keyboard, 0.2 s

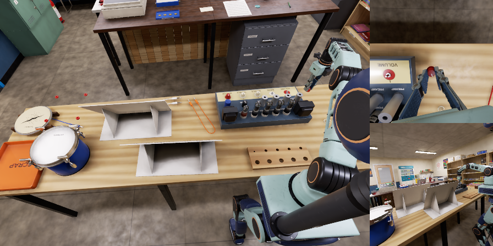R 698 868 840, 2 100 1, 95 -2 31, 21. Base. Camera 945, -5 82 57, 100 6 0

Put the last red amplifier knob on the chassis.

> a36 r20 s6 e5 x10
